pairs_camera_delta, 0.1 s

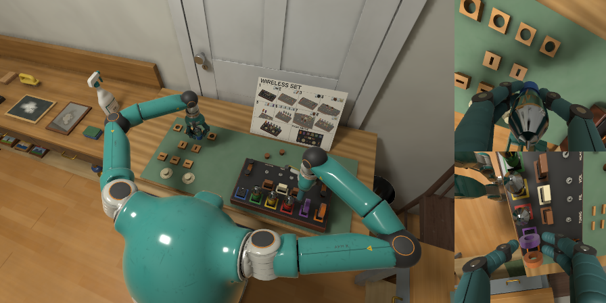R 281 152 965, 8 56 82, 47 -75 47, 36, tips 0 -27 145, 12 26 146, -12 26 146. L -138 -82 1258, 8 57 82, 100 -6 -6, 23, tips 0 21 145, 12 -18 147, -12 -20 146. Base. Camera 1118, -8 -56 -82

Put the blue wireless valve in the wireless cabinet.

R: position x=+0 y=+0 z=+0 grip=-1 thumb thumb_x=+0 thumb_y=+0 thumb_z=-1 index index_x=+0 index_y=+0 index_z=+0 middle middle_x=+0 middle_y=+0 middle_z=+0 | L: position x=+26 y=+29 z=-28 rotation rx=+1.5 ry=+11.4 rz=+16.9 grip=-15 thumb thumb_x=+0 thumb_y=-13 thumb_z=-4 index index_x=+0 index_y=+8 index_z=-3 middle middle_x=+0 middle_y=+10 middle_z=-3 | base forward=+0 left=+0 turn_left=+0.0
